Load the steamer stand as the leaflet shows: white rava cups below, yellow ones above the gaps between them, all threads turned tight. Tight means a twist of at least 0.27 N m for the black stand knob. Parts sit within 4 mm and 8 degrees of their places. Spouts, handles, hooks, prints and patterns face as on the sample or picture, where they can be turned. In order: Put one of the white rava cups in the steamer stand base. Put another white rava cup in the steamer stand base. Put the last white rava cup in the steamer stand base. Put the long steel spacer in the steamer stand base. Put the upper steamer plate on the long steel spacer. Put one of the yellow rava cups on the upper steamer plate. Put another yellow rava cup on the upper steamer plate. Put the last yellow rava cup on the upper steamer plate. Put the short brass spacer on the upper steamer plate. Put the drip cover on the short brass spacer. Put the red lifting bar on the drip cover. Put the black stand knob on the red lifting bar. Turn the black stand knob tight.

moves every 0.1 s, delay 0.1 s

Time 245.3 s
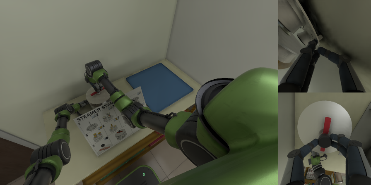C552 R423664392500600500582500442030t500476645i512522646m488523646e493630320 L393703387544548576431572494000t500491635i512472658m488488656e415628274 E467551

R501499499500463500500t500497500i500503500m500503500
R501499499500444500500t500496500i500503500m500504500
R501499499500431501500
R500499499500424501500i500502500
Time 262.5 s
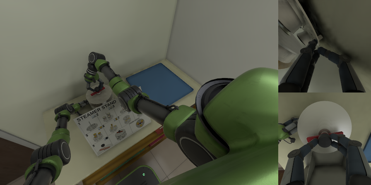C552 R423664392501600500591499541031t500475646i512523647m488523646e492621329 L393703387544548576431572494000t500491635i512472658m488488656e415628274 E467551

R500501500501579501500t500516494i500490497m500490497
R500500500501571501500i500489496m500490497
R500500500501559501500t500516495i500489497
R501500500501540501500t500515495
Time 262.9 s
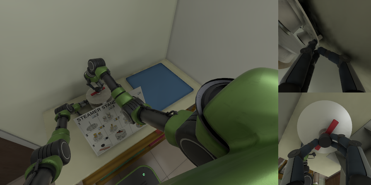C552 R423665392501600499592498462028t500477645i512522646m488522646e494630321 L393704387544548576431572494000t500491635i512472658m488488656e415628274 E467551

hold
hold
R501500500501503500500
hold
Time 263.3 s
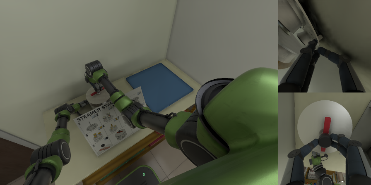C552 R423665392500600500580500440028t500477645i512522646m488522646e493631319 L393704387544548576431572494000t500491635i512472658m488488656e415628274 E467551

hold
R501500500500501500500t500511497i500492498m500493499
Rt500504499i500497499m500498499
R501499500500495500500t500499500i500501500m500501500
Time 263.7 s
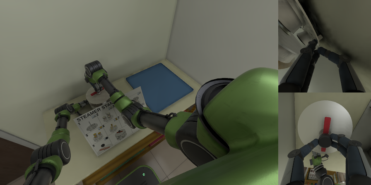C552 R423665392500600500579500439028t500477645i512522646m488522646e493631319 L393704387544548576431572494000t500491635i512472658m488488656e415628274 E467551

R501499499500486500500t500498500i500502500m500502500
R501499499500470500500t500497500i500503500m500503500
R500499499500455500500t500496500i500504500m500504500
R500498499500444500500t500496500i500504500m500504500
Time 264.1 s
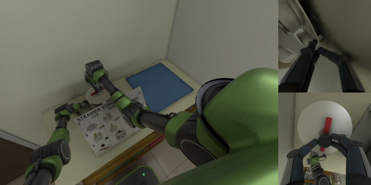C552 R423665392501600500586499449033t500474645i512525646m488524646e494630320 L393704387544548576431572494000t500491635i512472658m488488656e415628274 E467551

R500499499500438501500i500503500m500504500
R500498499500436501500i500502500
R500499500499435501500t500499500
R500499499499435501500
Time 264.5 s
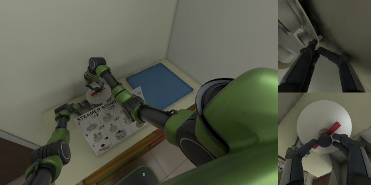C552 R423664391502600501598498517041t500470645i512529646m488529646e492622328 L393704387544549576431572494000t500491635i512472658m488488656e415628274 E467551

R501499499499437501500
R501498499499443501500
R501498499499453501500
R500498498499468501500
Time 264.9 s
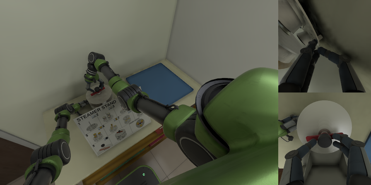C552 R423664391501600501567499574042t500470645i512529646m488529646e487608336 L393704387544549576431572494000t500491635i512472658m488488656e415628274 E467551

hold
R501499498
hold
hold
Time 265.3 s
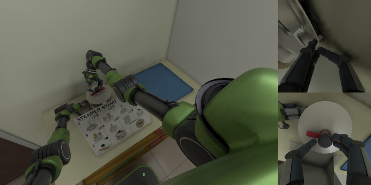C552 R423664391500600500550500586042t500470645i512529646m488529646e485603338 L393704387544548576431572494000t500491635i512472658m488488656e415628274 E467551

hold
R501500499500502500500t500504500i500496500m500497500
R502499499500504500500i500495500m500496500
R502500498500510500500t500504500
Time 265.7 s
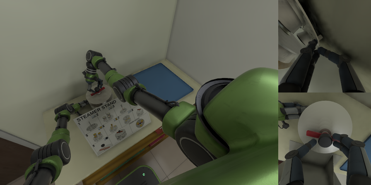C552 R423664391500600500551500586039t500472645i512527646m488528646e485603338 L393704387544548576431572494000t500491635i512472658m488488656e415628274 E467551

R501500499500518500500t500504500i500495500m500496500
R501500499500536500500t500504500i500496500m500496500
R500500500500554500500t500504500i500501500m500496500
R500500499500567500500t500499500m500496500
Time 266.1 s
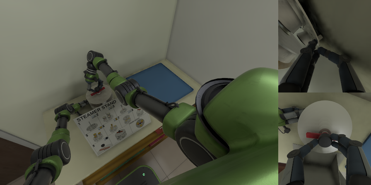C552 R423664391501600500570499572031t500475645i512523647m488524646e489613334 L393704387544548576431572494000t500491635i512472658m488488656e415628274 E467551

R500501499500574501500t500502499i500498499m500499500
R500501500501577501500t500509498i500493499m500496499
R500501500501576501500t500514495i500489497m500491497
R500500501501569501500t500516495i500488497m500490497
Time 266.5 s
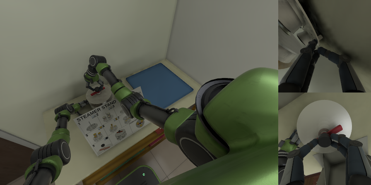C552 R423665391502600500600498502029t500476645i512522646m488521646e493627325 L393704387544548576431572494000t500491635i512472658m488488656e415628274 E467551

R500500501501557502500
R500499501501539501500
hold
R501499501501509500500
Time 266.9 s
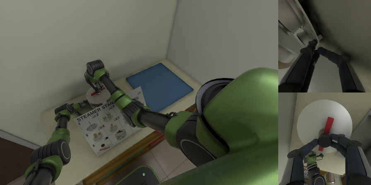C552 R423665391500600499584500447027t500477645i512522646m488520646e494631320 L393704387544548576431572494000t500491635i512472658m488488656e415628274 E467551

hold
hold
hold
R501499500500501500500t500511497i500491498m500494499
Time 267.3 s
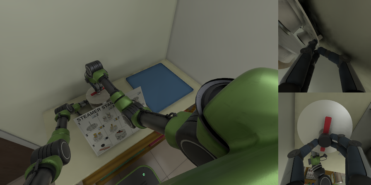C552 R423665392500600500582500442027t500477645i512522646m488520646e494631319 L393704387544548576431572494000t500491635i512472658m488488656e415628274 E467551

Rt500504499i500497499m500498499
R501499500500494500500t500499500i500501500m500501500
R501499500500483500500t500498500i500502500m500502500
R501499500500462500500t500497500i500503500m500503500
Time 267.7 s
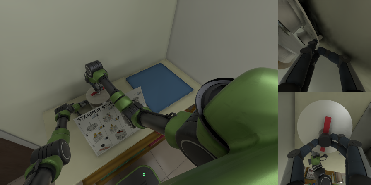C552 R423665391500600500582500443030t500476645i512523646m488522646e493631319 L393704387544548576431572494000t500491635i512472658m488488656e415628274 E467551

R501499500500444500500t500496500i500504500m500504500
R501499499500431500500t500496500i500505500m500506500
R500499499500424501500t500497500
R500498499500422502500
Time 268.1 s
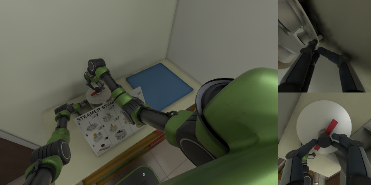C552 R423665391502600500600498498040t500471645i512528647m488527646e493625326 L393704387544549576431572494000t500491635i512472658m488488656e415628274 E467551

R500498499499422502500
R500498499499430502500
R500498498499442502500
R500498497499461501500
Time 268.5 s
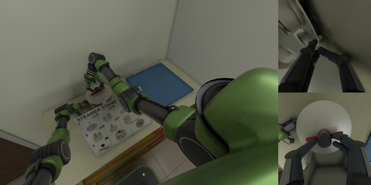C552 R423665391501600501571499571042t500470645i512529647m488529646e487610335 L393704387544549576431572494000t500491635i512472658m488488656e415628274 E467551

hold
hold
hold
hold
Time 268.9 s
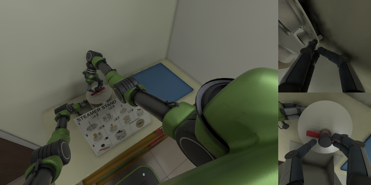C552 R423664391500600500550500586042t500470645i512529647m488529646e485604338 L393704387544548576431572494000t500491635i512472658m488488656e415628274 E467551

hold
R501500500500502500500t500503500i500496500m500497500
R501500500500504500500t500504500i500495500m500496500
R501499499500510500500t500504500i500495500
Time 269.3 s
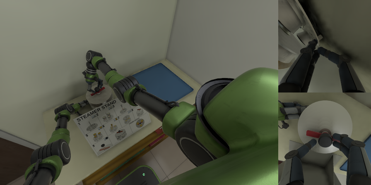C552 R423664391500600500551500586039t500471645i512528647m488527646e485604338 L393704387544548576431572494000t500491635i512472658m488488656e415628274 E467551

R501499499500518500500t500504500i500495500m500496500
R501500499500537500500t500504500i500495500m500496500
R500500500500555500500t500504500i500500501
R500501499500570501500t500499500i500501500m500496500
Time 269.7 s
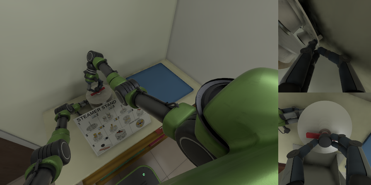C552 R423664391501600501570499571031t500475645i512523647m488523646e489613334 L393704387544548576431572494000t500491635i512472658m488488656e415628274 E467551

R500501499500576501500t500503499i500497499m500499500
R500501499500579501500t500509497i500492497m500495498
R500500500500578501500t500515495i500488496m500491497
R499500500501570502500t500516495m500491497
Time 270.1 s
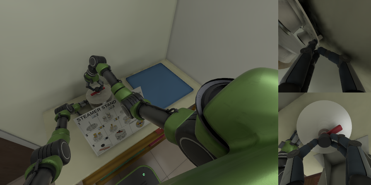C552 R423665391502600500600498499029t500475645i512521646m488522646e493627324 L393704387544549576431572494000t500491635i512472658m488488656e415628274 E467551

R499499500501559502500
R500499500502540501500t500514496
hold
R500499500m500491498
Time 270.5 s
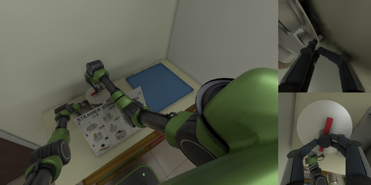C552 R423665392500600500582499443028t500476645i512521646m488521646e493631319 L393704387544548576431572494000t500491635i512472658m488488656e415628274 E467551

hold
hold
hold
R500499500500501500500t500510497i500492498m500493498
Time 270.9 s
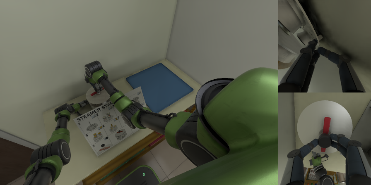C552 R423665392501600500579500439028t500477645i512521646m488522646e493631319 L393704387544548576431572494000t500491635i512472658m488488656e415628274 E467551

Rt500503499i500497499m500497499
R500499500500495501500t500499500i500501500m500501500
R501499500500486501500t500498500i500502500m500502500
R501498500500470500500t500497500i500503500m500503500
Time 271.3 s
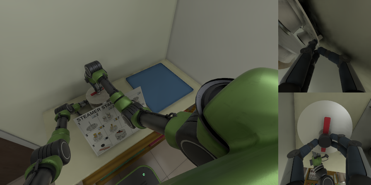C552 R423665392500600500580500440031t500475645i512523646m488523646e493631319 L393704387544549576431572494000t500491635i512472658m488488656e415627274 E467551

R501498499500454500500t500496500i500503500m500504500
R501498499500443500500
R500500499500438501500i500503500m500503500
R500499499500436501500i500503500
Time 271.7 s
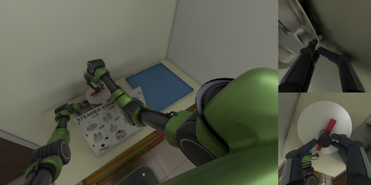C552 R423665391501600500597499475038t500471645i512526646m488527646e494629323 L393704387544549576431572494000t500491635i512472658m488488656e415628274 E467551

R500499499499436501500t500499500m500502500
R500499499499436501500
R501499499499437501500i500501500
R501499499499443501500
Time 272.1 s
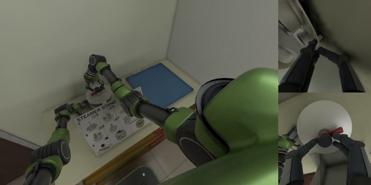C552 R423665391501600501591499542041t500470645i512529646m488529646e491619330 L393704387544549576431572494000t500491635i512472658m488488656e415628274 E467551

R501498498499452501500
R500498498499468501500
hold
R501499498
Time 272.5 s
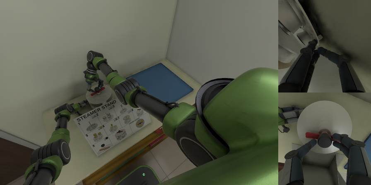C552 R423665391500600500553500585042t500470645i512529646m488529646e485603338 L393704387544549576431572494000t500491635i512472658m488488656e415628274 E467551

hold
hold
hold
R501499499500501500500t500503500i500496500m500497500
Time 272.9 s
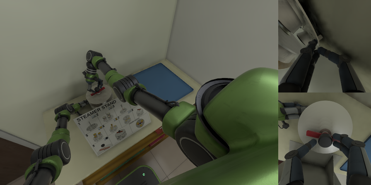C552 R423664391500600500550500587042t500470645i512529646m488529646e485603338 L393704387544549576431572494000t500491635i512472658m488488656e415628274 E467551

R501499499500504500500i500495500m500496500
R501499498500510500500t500504500
R501500499500519500500t500504500i500495500m500496500
R501500499501537500500i500495500m500496500
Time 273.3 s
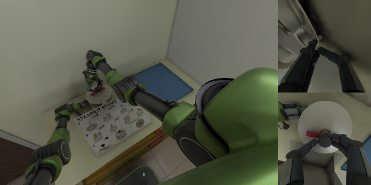C552 R423664391500600500555500583034t500474645i512525646m488526646e486606337 L393704387544548576431572494000t500491635i512472658m488488656e415628274 E467551

R501500500501556500500t500503501i500501500m500496501
R501501499500569500500t500498501m500496501
R500501499500576501500t500502500i500497500m500499500
R500501499500579501500t500509497i500492498m500496498
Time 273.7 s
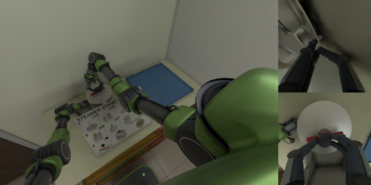C552 R423665391502600501591498540033t500474646i512525647m488522647e492621329 L393704387544548576431572494000t500491635i512472658m488488656e415628274 E467551

R499500500500578502500t500514495i500488497m500491497
R499499500501570502500m500493497
R499499501501559502500t500510497i500492498m500496499
R500498501501539501500t500509498
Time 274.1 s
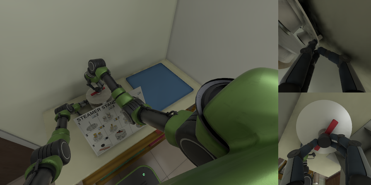C552 R423665391501600499592499462028t500476645i512522646m488520646e494630321 L393704387544548576431572494000t500491635i512472658m488488656e415628274 E467551

R500498501501522501500
hold
Rt500509497m500495498
Rt500511496i500490497m500494498
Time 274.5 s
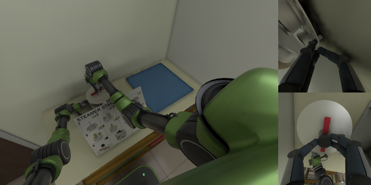C552 R423665392500600500580500440028t500476645i512522646m488520646e493631319 L393704387544548576431572494000t500491635i512472658m488488656e415627275 E467551

Rt500512496i500488497m500492498
Rt500510497i500491497m500494498
R500499500500501500500t500503499i500497499m500498499
Rt500499500i500501500m500501500
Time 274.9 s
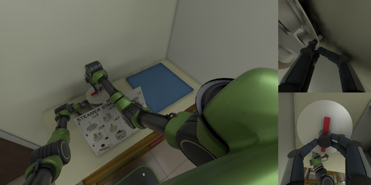C552 R423665392500600500579500439028t500477645i512522646m488520646e493631319 L393704387544548576431572494000t500491635i512472658m488488656e415627274 E467551

R501498500500495500500t500497500i500502500m500502500
R501498500500485500500t500496500i500503500m500503500
R501498499500469500500t500496500i500504500m500504500
R501499499500454500500t500496500i500504500m500507500
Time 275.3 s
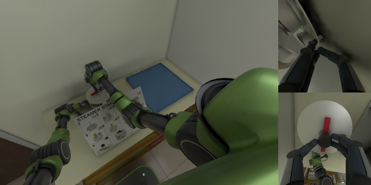C552 R423665392501600500581500442033t500474645i512525647m488523646e493631319 L393704387544549576431572494000t500491635i512472658m488488656e415627274 E467551

R501499499500443501500
R500499499499438501500i500502500
R500499499499436501500
R500499499499436501500
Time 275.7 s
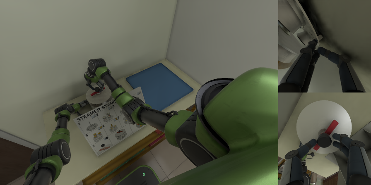C552 R423665391501600500600499500042t500470645i512529647m488529646e493625326 L393704387544549576431572494000t500491635i512472658m488488656e415628274 E467551

R500499499500435501500
R500498499500437501500
R500498498499443501500
R500498498499453501500
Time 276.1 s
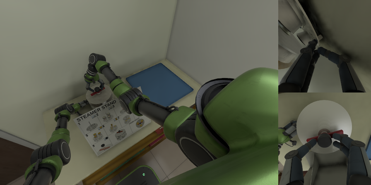C552 R423665391501600501582498557043t500470645i512529647m488530646e490616332 L393704387544549576431572494000t500491635i512472658m488488656e415628274 E467551

R501499498499468501500
R501499498
hold
hold
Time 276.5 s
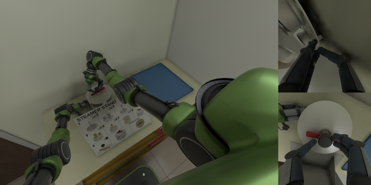C552 R423665391500600500551500586043t500470645i512529647m488530646e485604338 L393704387544548576431572494000t500491635i512472658m488488656e415628274 E467551

hold
hold
R501499499500501500500t500503500i500496500m500497500
R501499499500504500500t500504500i500495500m500496500
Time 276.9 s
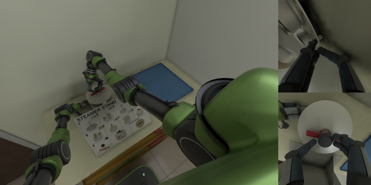C552 R423665391500600500550500586043t500470645i512529647m488530646e485604338 L393704387544549576431572494000t500491635i512472658m488488656e415628274 E467551

R501499499500510500500t500504500i500495500
R501500499500518500500t500504500i500495500m500496500
R501500500500536500500t500504501i500499500m500496501
R500500499500554500500t500504501i500501500m500496501
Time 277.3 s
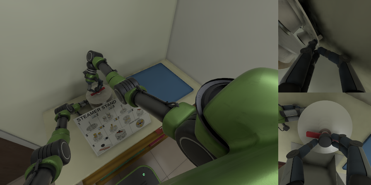C552 R423664391500600500560500580033t500475645i512524647m488525646e487609336 L393704387544548576431572494000t500491635i512472658m488488656e415628274 E467551

R500501499500568500500t500499500m500496500
R500501500500574501500m500495500
R500501500500577501500m500494500
R499500500501576501500
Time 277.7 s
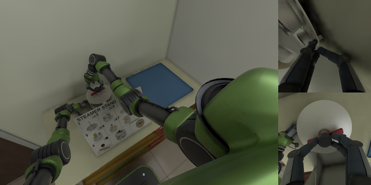C552 R423665391502600500597498522032t500474646i512525647m488521647e493624327 L393703387544548576431572494000t500491635i512472658m488488656e415627274 E467551

R499500500501568502500t500505499i500497499m500498499
R498500501501557502500t500512497i500492498m500495498
R499500501501538502500t500516495i500488497m500490496
R500500501501521501500t500515495m500489496
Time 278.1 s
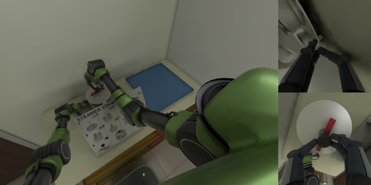C552 R423665392500600499588499453028t500476645i512522646m488520647e494630320 L393704387544548576431572494000t500491635i512472658m488488656e415627275 E467551

R501499500501509500500t500512496
Rt500510497i500493498m500491497
Rm500490497
Rt500512497i500492498m500489497
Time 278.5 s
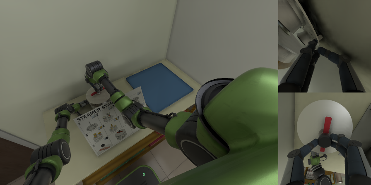C552 R423665392500600500582500443027t500476645i512522646m488520647e494631319 L393704387544549576431572494000t500491635i512472658m488488656e415627275 E467551

Rt500510497i500493498m500491497
R501499500500501500500t500503499i500498499m500497499
Rt500499500i500501500m500501500
R501499500500494500500t500498500i500502500m500502500
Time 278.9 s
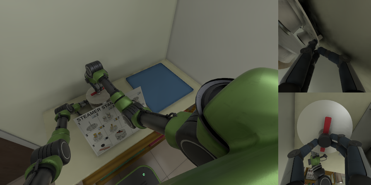C552 R423665391500600500582500442029t500476645i512522646m488520647e494631319 L393704387544549576431572494000t500491635i512472658m488488656e415627274 E467551

R501499500500483500500t500497500i500503500m500503500
R501499500500463500500t500496500i500504500m500504500
R501499499500444500500t500496500i500504500m500508500
R500499499500431500500i500504500m500506500
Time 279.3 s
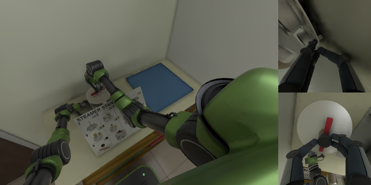C552 R423665392501600500592499462036t500472645i512526646m488524647e494629322 L393704387544549576431572494000t500491635i512472658m488488656e415628274 E467551

R500499499499424501500
R500498499499422501500
R500498499499423502500
R500498498499430502500
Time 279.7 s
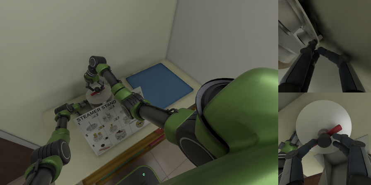C552 R423665391502600501592498539042t500470645i512529646m488529647e490618331 L393704387544549576431572494000t500491635i512472658m488488656e415628274 E467551

R500498498499442502500
R500498498499461501500
hold
R501499498499491500500
